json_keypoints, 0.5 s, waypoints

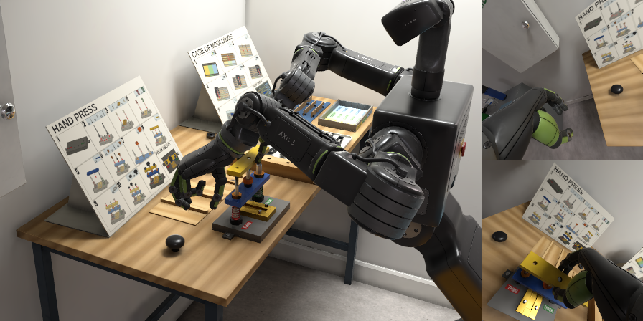R 403 68 172, 1 1 -100, 100 -1 1, 30, tips 15 25 124, 23 70 125, 7 70 125, -10 43 56, -22 42 51. L 348 418 235, 1 0 -100, -94 -34 -1, 36, tips 14 -21 124, 24 -72 125, 6 -72 126, -10 -40 66, -21 -39 60. Base. Camera -162 1338 828, 38 -82 -43, -90 -43 2
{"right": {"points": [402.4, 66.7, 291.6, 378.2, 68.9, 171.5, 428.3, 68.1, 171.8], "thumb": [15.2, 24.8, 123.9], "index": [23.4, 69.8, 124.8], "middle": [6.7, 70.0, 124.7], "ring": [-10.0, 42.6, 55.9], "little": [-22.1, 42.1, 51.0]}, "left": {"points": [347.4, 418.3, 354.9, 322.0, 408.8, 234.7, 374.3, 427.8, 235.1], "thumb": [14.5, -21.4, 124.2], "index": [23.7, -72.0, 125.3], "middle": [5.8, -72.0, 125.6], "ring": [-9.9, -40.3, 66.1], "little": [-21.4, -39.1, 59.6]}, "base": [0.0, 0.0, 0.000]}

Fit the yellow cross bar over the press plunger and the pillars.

{"right": {"points": [402.9, 66.8, 278.5, 386.2, 68.9, 158.4, 421.4, 68.4, 158.7], "thumb": [18.0, 52.5, 114.0], "index": [21.9, 55.5, 120.9], "middle": [6.0, 55.4, 119.5], "ring": [-10.1, 42.4, 55.9], "little": [-21.4, 41.3, 50.9]}, "left": {"points": [347.5, 418.2, 354.9, 322.3, 408.8, 234.7, 374.2, 427.7, 235.1], "thumb": [14.6, -20.5, 124.3], "index": [23.6, -72.3, 125.3], "ring": [-9.9, -39.9, 66.0], "little": [-21.2, -39.1, 59.6]}, "base": [0.0, -0.2, 0.000]}
